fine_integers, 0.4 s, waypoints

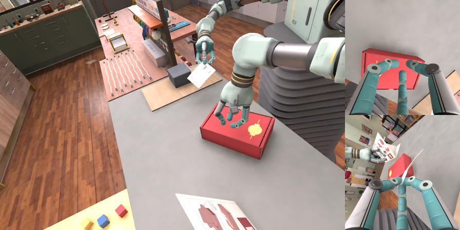R 488 -17 183, 13 93 -35, -2 -35 -94, 0, tips 0 -10 145, 5 3 144, -6 3 144. L 451 354 169, 25 4 -97, 95 18 26, 20, tips 0 18 147, 16 -8 147, -16 -9 146. Base. Camera 524 793 650, 17 -72 -68, -97 -1 -23
48849,-1706,18323,-19281,1096,-1133,0,0,-955,14468,545,270,14353,-630,302,14355,45065,35449,16850,18931,22734,2954,1962,0,1779,14681,1556,-849,14659,-1554,-891,14649,0,0,0

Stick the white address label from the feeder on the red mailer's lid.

46294,9529,18347,-19656,-424,40,0,0,-297,14085,-301,-187,13832,217,-176,13829,45350,37119,16532,18949,22666,3019,1944,0,1786,14680,1581,-874,14672,-1522,-853,14672,0,-7,1
